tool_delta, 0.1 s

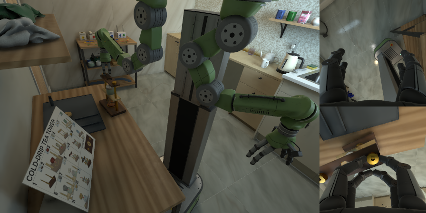R -344 535 1161, 0 100 0, -28 0 96, 24, tips 18 -20 147, 18 21 147, -18 7 142, -18 -7 142. L 485 554 465, 0 100 0, -100 0 -3, 126, tips 18 74 147, 18 -74 147, -18 -74 147, -18 74 147. Base. Camera 791, 4 57 82, 100 -7 0

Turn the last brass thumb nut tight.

R501502500500500483503t500498500i500502500m500503500r500497500 L500500500500500500500 B500500500
